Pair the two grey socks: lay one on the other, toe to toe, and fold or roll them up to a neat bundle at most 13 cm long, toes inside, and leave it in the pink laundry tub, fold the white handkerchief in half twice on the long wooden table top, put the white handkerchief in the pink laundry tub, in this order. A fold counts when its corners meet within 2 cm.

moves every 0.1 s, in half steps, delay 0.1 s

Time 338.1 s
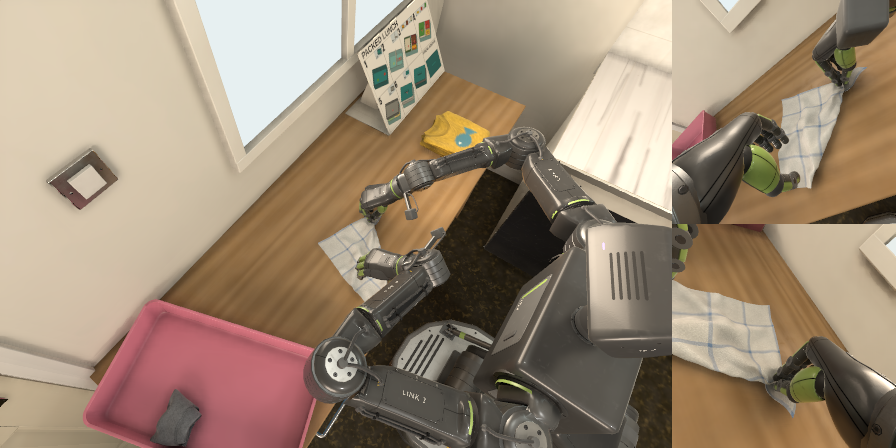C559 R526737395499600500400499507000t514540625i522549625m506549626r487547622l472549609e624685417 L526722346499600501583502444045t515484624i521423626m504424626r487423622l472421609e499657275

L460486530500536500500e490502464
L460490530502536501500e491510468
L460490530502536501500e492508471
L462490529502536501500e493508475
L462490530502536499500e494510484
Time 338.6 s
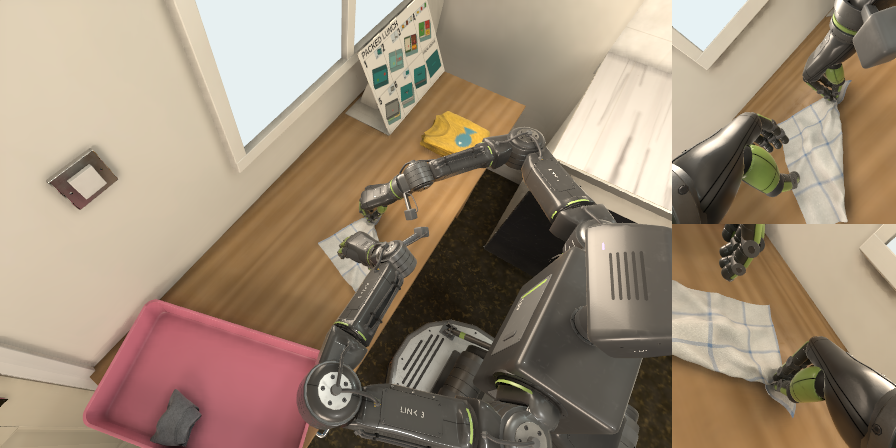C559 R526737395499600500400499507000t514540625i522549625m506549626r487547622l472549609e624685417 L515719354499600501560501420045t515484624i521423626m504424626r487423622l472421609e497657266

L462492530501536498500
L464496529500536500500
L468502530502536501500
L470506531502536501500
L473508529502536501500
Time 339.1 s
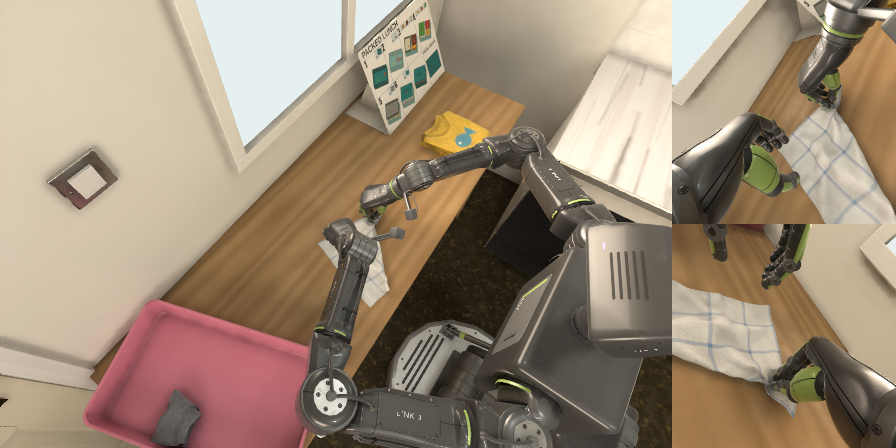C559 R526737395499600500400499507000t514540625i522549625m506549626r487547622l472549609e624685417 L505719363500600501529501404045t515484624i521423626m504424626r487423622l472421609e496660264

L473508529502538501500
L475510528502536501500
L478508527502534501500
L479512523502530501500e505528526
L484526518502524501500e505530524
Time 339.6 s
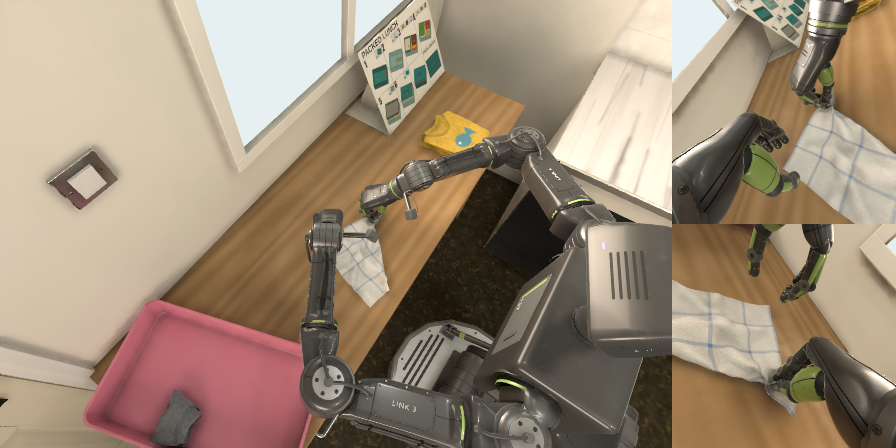C559 R526737395499600500400499507000t514540625i522549625m506549626r487547622l472549609e624685417 L497722371500600501497501400045t515484624i521423626m504424626r487423622l472421609e496668270

L490538514502518501500e505534526
L493538508500512500500
L497530503
L500516500
L501504498502500501500
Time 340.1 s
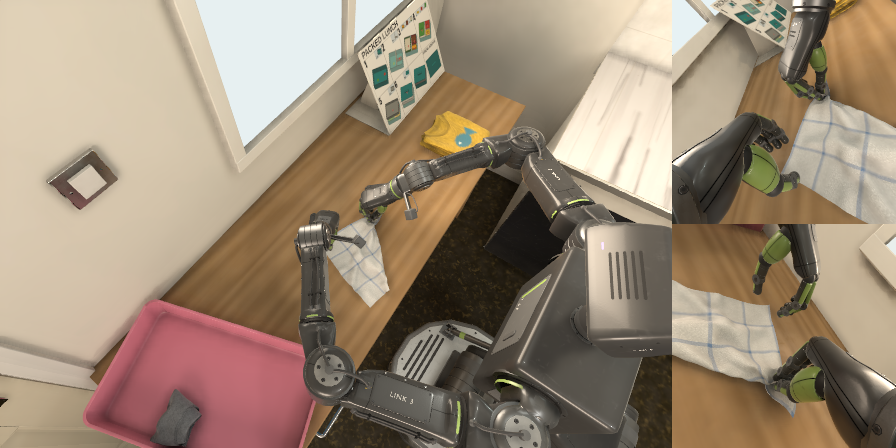C559 R526737395499600500400499507000t514540625i522549625m506549626r487547622l472549609e624685417 L495731374501600501485501401045t515484624i521423626m504424626r487423622l472421609e497675275

hold
hold
L490512497500502500500t500498500i500502500m500501500r500505500l500504500
L482526497500504500500t501491499i500505499m500503499
L485528495500504500500t500495500i500504500m500504500
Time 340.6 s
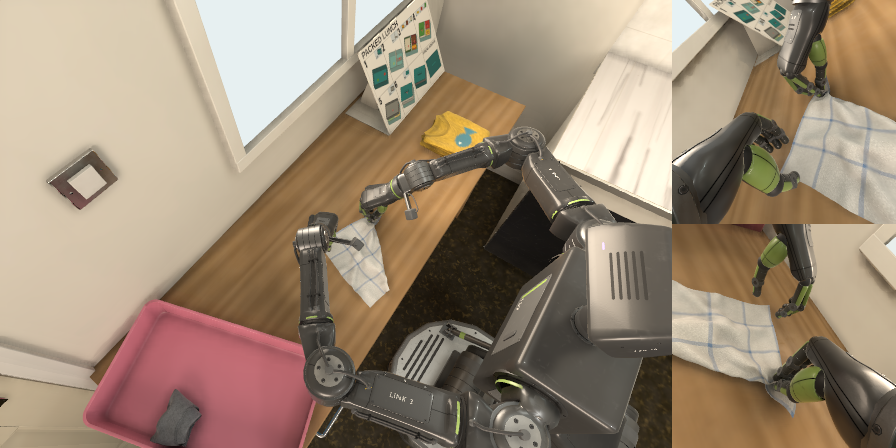C559 R526737395499600500400499507000t514540625i522549625m506549626r487547622l472549609e624685417 L493733374501600502484502401043t515482624i521424626m504424625r487425622l472423609e497677275

L490524497500504500500t501489498i500506499m500504499
L496518499t499501500i500501500m500502500
L501514498
L499508498
L499506498t500502501
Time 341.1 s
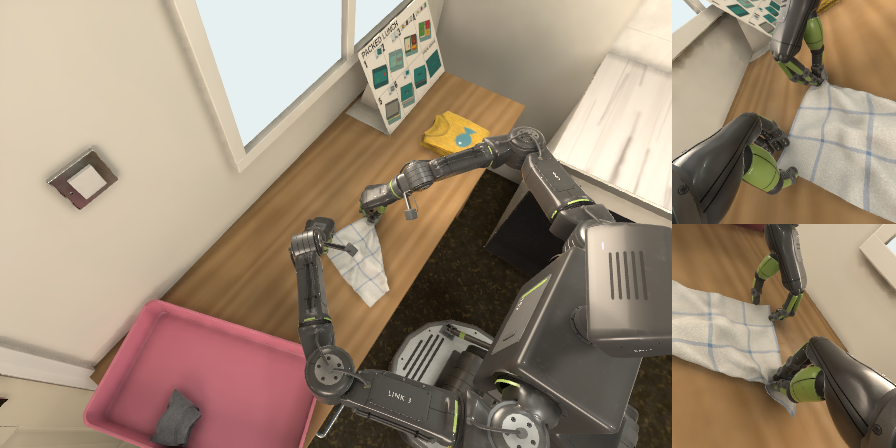C559 R526737395499600500400499507000t514540625i522549625m506549626r487547622l472549609e624685417 L491739374501600501481501402034t515477624i521429625m504428625r488428622l472425609e497682276

L501502498
hold
hold
L502494499
L502490499
L508490500
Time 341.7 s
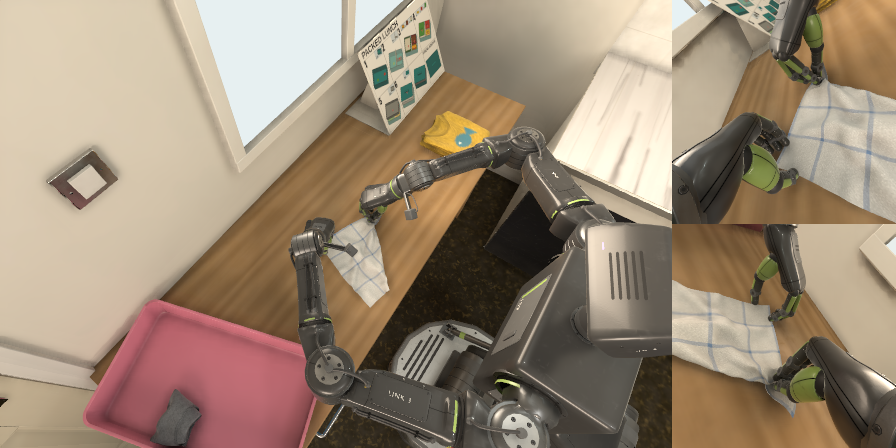C559 R526737395499600500400499507000t514540625i522549625m506549626r487547622l472549609e624685417 L491739374501600501481501402035t515479625i521429625m504428625r488428622l472425609e497682276

L513494500
L511502499
L504508499
hold
L501502498
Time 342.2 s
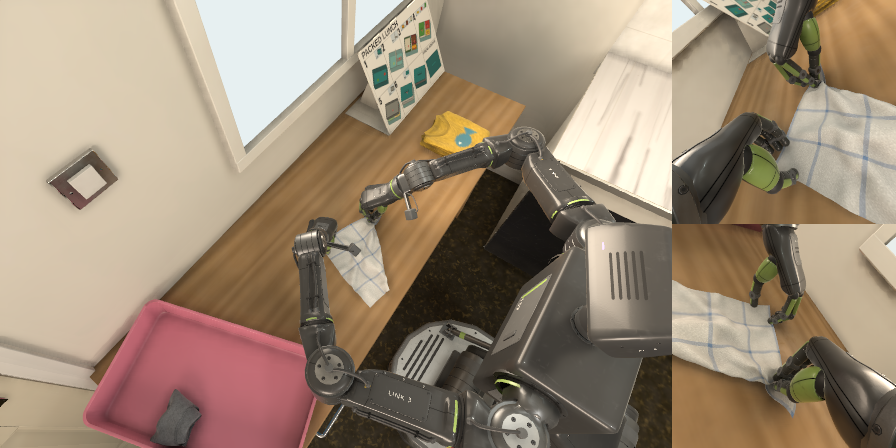C559 R526737395499600500400499507000t514540625i522549625m506549626r487547622l472549609e624685417 L493740374501600502481502402035t515479625i521429625m504428625r488428622l472425609e497682276

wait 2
R497498497 Lt500494499i500504500m500504500r500505500l501506500
R493498494
R493498494 Lt500495500i500504500m500504500r500505500l500505500
R493498494 Lt500497500i500504500m500504500r500505500l500505500
R493496494 Lt500497500i500504500m500504500r500505500l500505500
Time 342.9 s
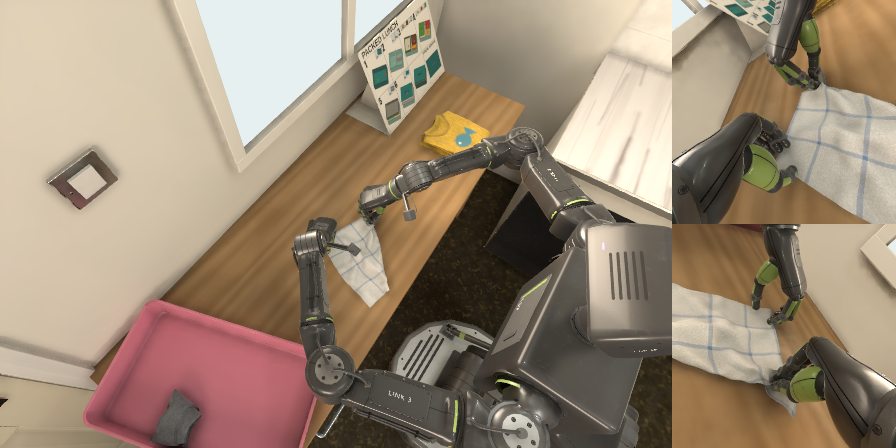C559 R525737395499600500400499507000t514540625i522549625m506549626r487547622l472549609e622685417 L493740374500600501481501402027t515474624i521432625m504432625r488432622l473431609e497682277

R493498496 Lt500496500i500504500m500504500r500505500l500505500
R493498496 Li500504500m500504500r500505500l500505500
R493498494 Lt500496500i500504500m500504500r500505500l500505500
R493498494 Lt500496500i500504500m500504500r500506500l500505500
R493498494 Lt500496500i500504500m500505500r500506500l500505500
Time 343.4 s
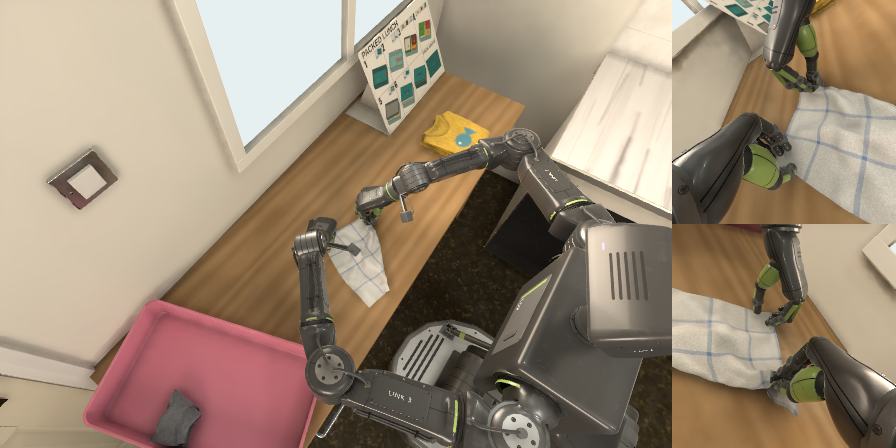C559 R523737394499600500400499507000t514540625i522549625m506549626r487547622l472549609e620685416 L493740374500600501481501402017t515471624i521439625m504438625r487440622l472438609e497682277

Lt500496500i500504500m500505500r500506500l500505500
Lt500496500i500504500m500505500r500506500l500505500
Lt500495500i500505500m500505500r500506500l500505500
Lt500495500i500505500m500505500r500505500l500505500
Lt500495500i500505500m500505500l501505500
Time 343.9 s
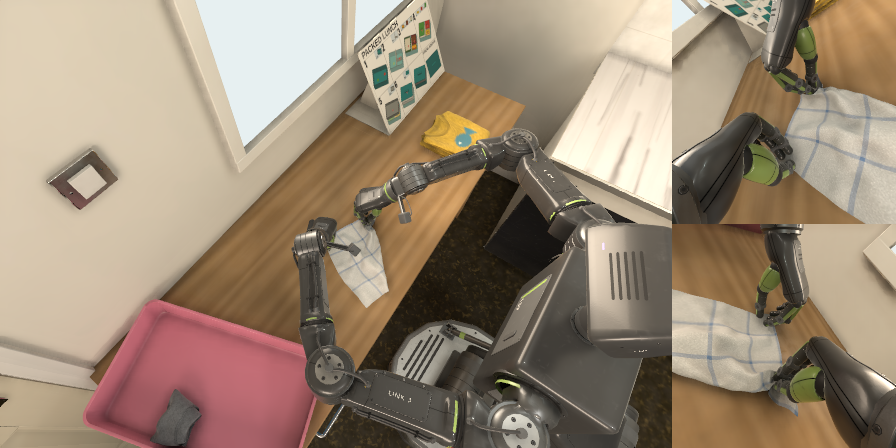C559 R522737393499600500400499507000t514540625i522549625m506549626r487547622l472549609e619685416 L493740374500600501481501402004t515465624i521445625m504446625r487450622l472446609e497682276

Lt500495500i500505500m500505500
Lt500495500i500505499m500505500
R501496498 L501500498t500494500
R501494498 L501494498t500493500
R501488498 L501484498t500492499i500503499e499486502
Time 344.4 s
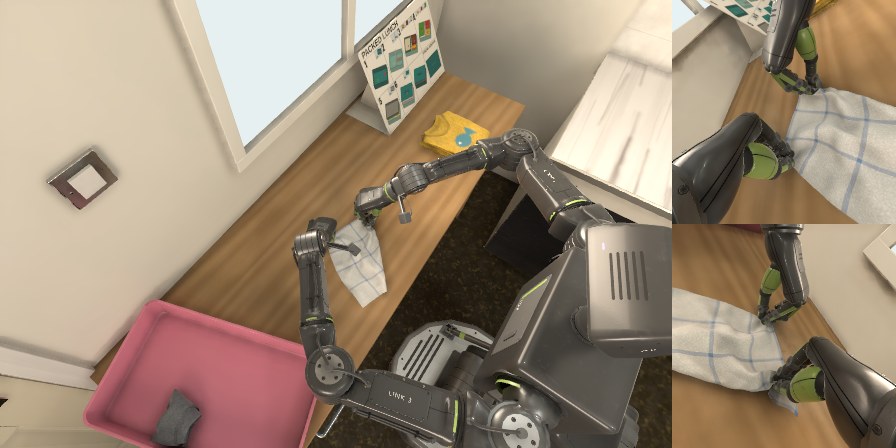C559 R522737393499600500400499507000t514540625i522549625m506549626r487547622l472549609e619685416 L493740374501600501481502402000t515460625i521450625m504453626r487453622l473451609e497682277

R501478498 L502470499t501484494i499509497m500504498
R502468499 L503458497t503470487i498517493m501508496
R502462499 L501452496t505461480i497522489m501510494
R501462498 L501450498i497522489m501510494
R501476498 L501466498t501501499i500499500m499497499r500496500l500496500
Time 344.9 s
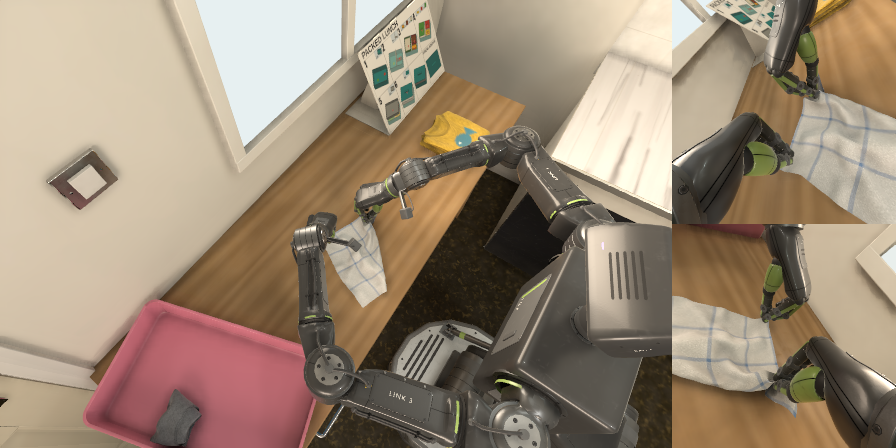C559 R522731393498600500400498507000t514540625i522549625m506549626r487547622l472549609e619683416 L493732374500600502481502402000t514456625i521450625m505453626r487453622l473451609e497677276

R501490496 L501486498
R501496498 Li499501499m500497500
Lt502485494i499510496m500502498
Lt502484494
Lt501489496i500506498m500502499l500499500
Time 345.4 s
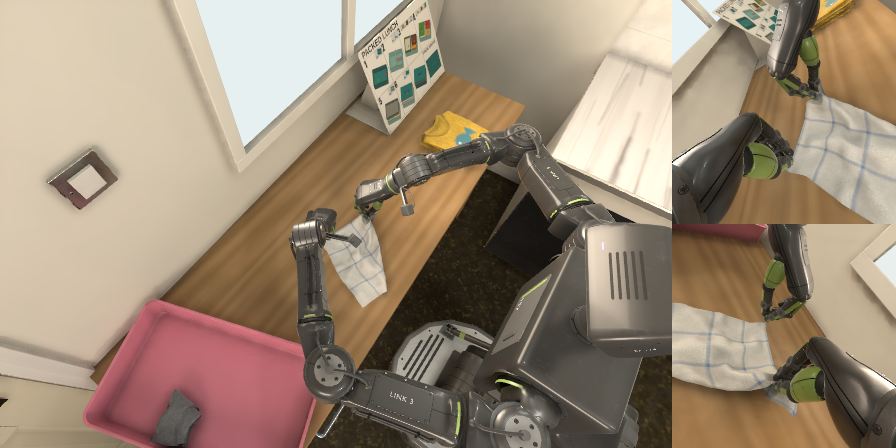C559 R522728393499600500400499507000t514540625i522549625m506549626r487547622l472549609e619682416 L493728374501600501482502402000t514457624i521448626m504450625r487449622l473447609e497675276

R501500498 L503500497t501500499i500498500m500494501r500493501l498493501
R501504498 L505504497500502500500t500518501i501486502m500486502r499482501l498486501
R501508498 L505510497t500527501i501478501m499476502r500479500l500477500
R501510498 L506512500t500527501i500478500m500477500r500480499l501481499
R502512499 L509514498500502500500i499485499l501487499
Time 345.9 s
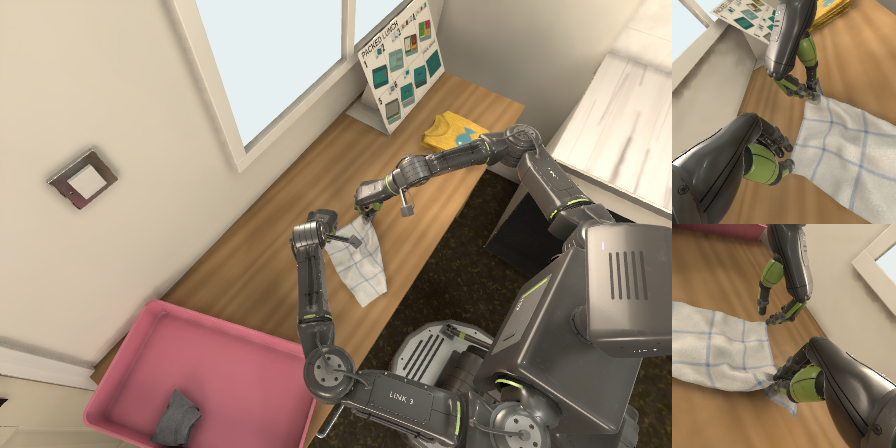C559 R522729393499600500400499507000t514540625i522549625m506549626r487547622l472549609e619682416 L493729374501600501481501402019t514470625i522436627m503436626r487433623l471433610e497676276

R502514499 L509516497i499493499m501494499l501494499
R501516498 L509518497502502501500t500502500
R501516498 L509520498t501500500i499500499
R501514498 L507518498500502500500
R501512498 L507514498
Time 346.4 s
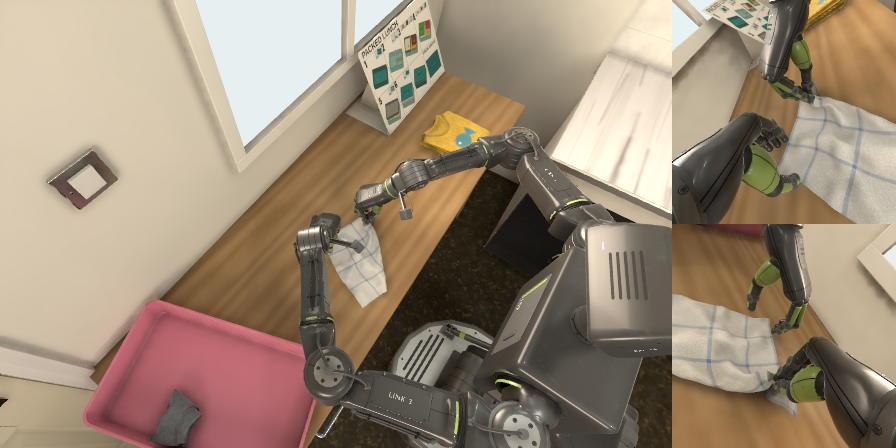C559 R522733393499600500400499507000t514540625i522549625m506549626r487547622l472549609e619684416 L496734374501600502479502402049t514485625i521421626m504422625r487421622l473419609e497679275

R501508498 L507508498500502500500
R502504499 L505506497e501500504
L502504499e501494504
Re498494499 L501506498e499500502
L501508498e501506502
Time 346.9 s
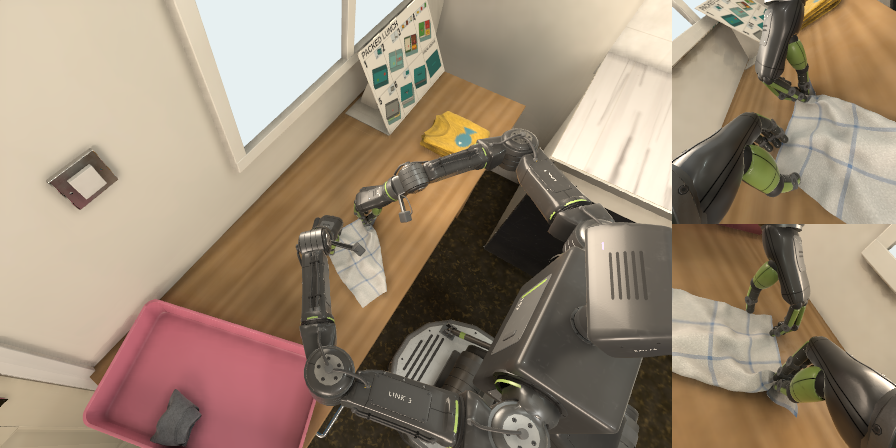C559 R522736393499600500400499507000t514540625i522549625m506549626r487547622l472549609e619686416 L497737374501600502478502403048t515485625i521422625m504422625r487421622l473419609e497680276

L501508498e501506502
L501508498e501506502
R501498498 L501504498e501508502
L501502498
hold
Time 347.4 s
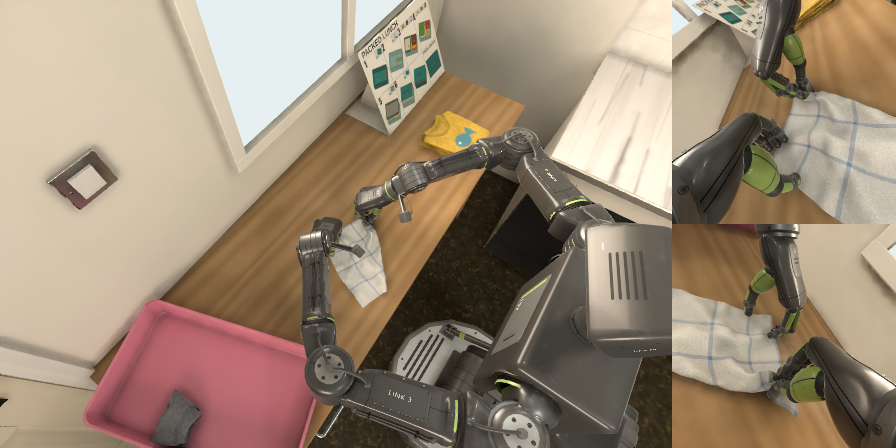C559 R522736393499600500400499507000t514540625i522549625m506549626r487547622l472549609e619685416 L497740374501600501478502403048t515485625i521422625m504422625r487421622l473419609e497681276

hold
Lt500499500
Lt500495500i500505500m500505500r500506500l500506500
hold
Lt500495500i500505500m500505500r500506500l500506500
Lt500495500i500505500m500505500r500506500l500506500
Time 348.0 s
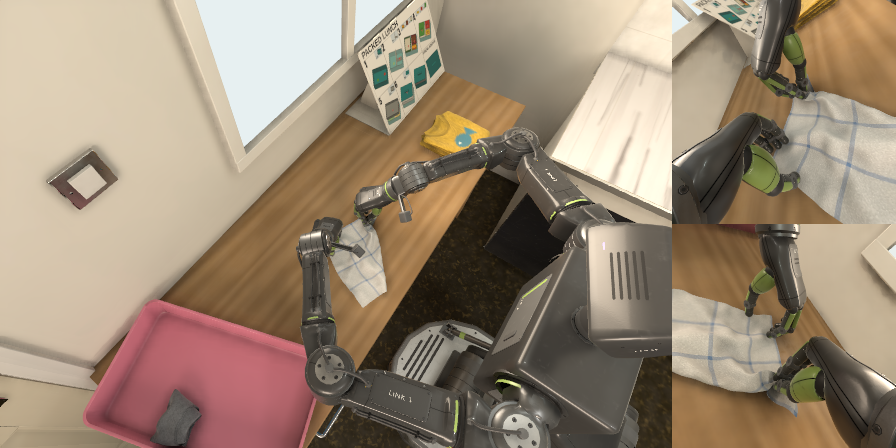C559 R522736393499600500400499507000t514540625i522549625m506549626r487547622l472549609e619685416 L497740374501600501478501403043t515483625i521425625m504425625r487426622l473424609e497681276

Lt500495500i500505500m500505500r500506500l500505500
Lt500495500i500505500m500505500r500506500l500505500
Lt500495500i501505500m500505500r500506500l500505500
Lt500494500i501505500m500505500r500506500l500505500
Lt500494500i500505500m500505500r500506500l500505500
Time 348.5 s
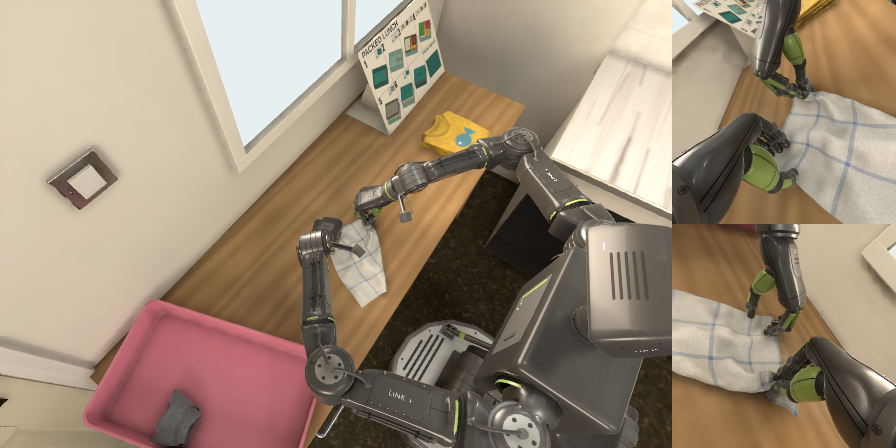C559 R522736393499600500400499507000t514540625i522549625m506549626r487547622l472549609e619685416 L497740374501600501478501403030t515478625i521433625m504433626r487435622l472432609e497681276

Lt500494500i500505500m500505500r500506500l500505500
Lt500494500i500505500m500506500r500506500l500505500
Lt500493500i500505500m500506500r500506499l500505500
Lt500493500i500505500m500506500r500506499l500505500
Lt500493500i500506500m500506500r500506500l500505500
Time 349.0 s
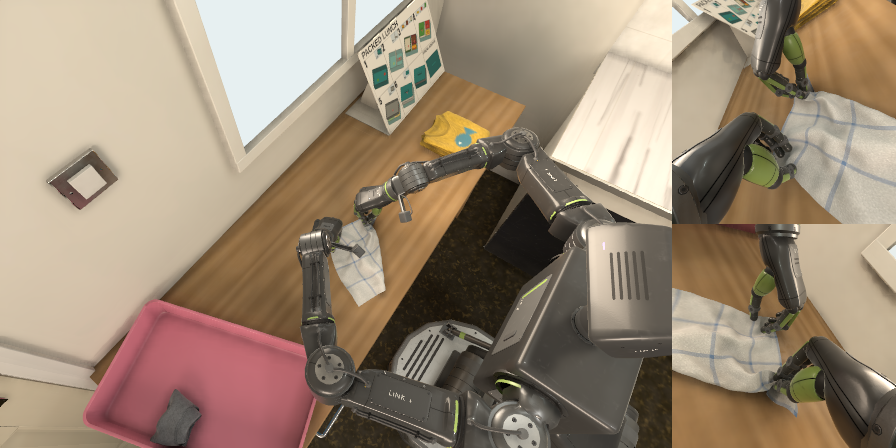C559 R522736393499600500400499507000t514540625i522549625m506549626r487547622l472549609e619685416 L497740374501600501478501403014t515470625i521440626m504442626r487444622l472440609e497681276

Lt501493500i500506500m500506500r500505500l500505500
Lt501493499i500506499m500506499r501505500l500505500
Lt500492499i500506499m500506499l501505500
Lt500493500i500505499r500502500l501505500
Li500505499
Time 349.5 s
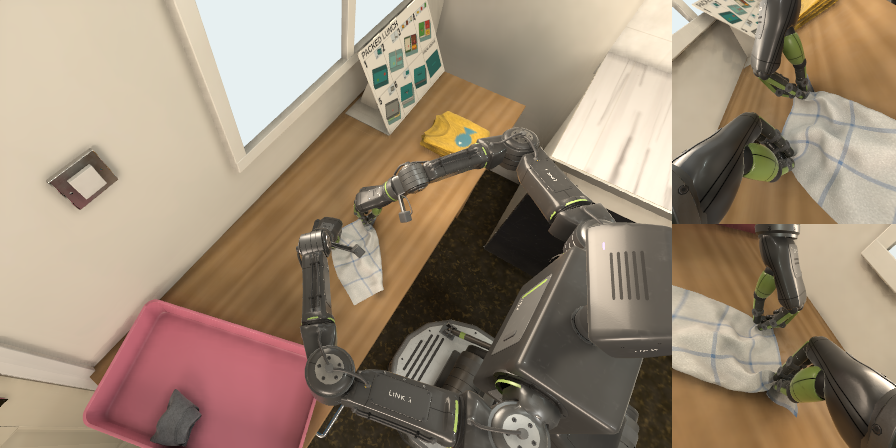C559 R522736393499600500400499507000t514540625i522549625m506549626r487547622l472549609e619685416 L497740374501600501478502403000t515462625i521448625m504450625r488452622l472448609e497681276

Lt501489496i499505498m500504498
Lt503476489i498511495m501508496
Lt504465482i498516492m501512494
Lt505464481i498519491
Lt506467482
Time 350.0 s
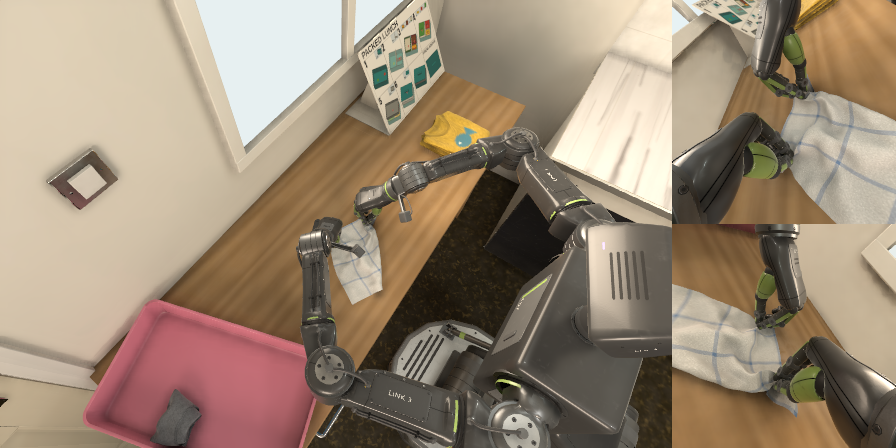C559 R522736393499600500400499507000t514540625i522549625m506549626r487547622l472549609e619685416 L497740374501600501478502403000t514456624i520450625m505453625r487453622l473451609e497681276

hold
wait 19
L501498498
R501496498 L501492498
R501492498 L501482498
R501482498 L502464499
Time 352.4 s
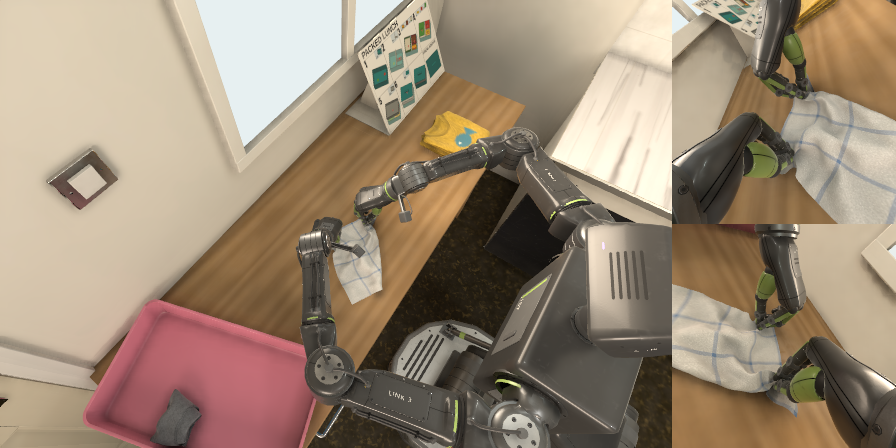C559 R522736393499600500400499507000t514540625i522549625m506549626r487547622l472549609e619685416 L497739374501600501478502403000t516455624i522449626m507454625r487453622l473451609e497681276

R502468499 L503450497
R502454499 L501440496
R501446498 L501438498
R501464496 L502458499
Lt500490497i499507497m497499499r500496500l500496500
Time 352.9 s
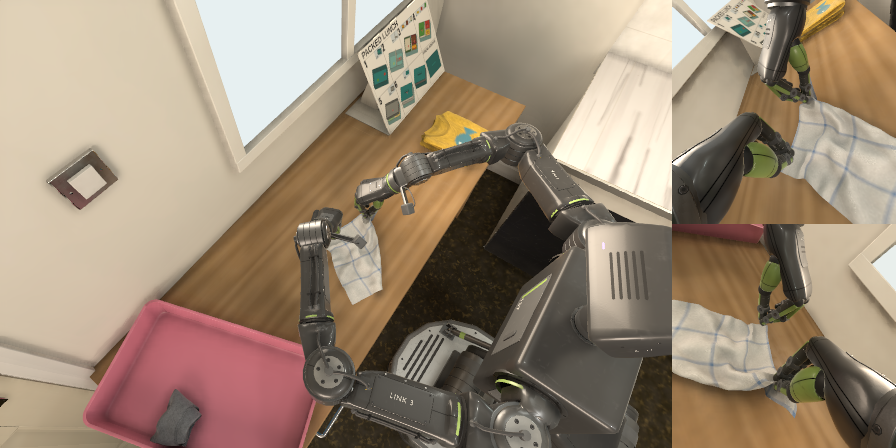C559 R522726393498600500400498507000t514540625i522549625m506549626r487547622l472549609e619681416 L497725374501600502478502403000t516455624i522449626m507454625r487453622l473451609e497675275

hold
Lt500491497i499507497m498499499
hold
Lt501494497i499506498m500500499
Lt500497498i499504498m499499500
Lt500501499i499503499m499498501
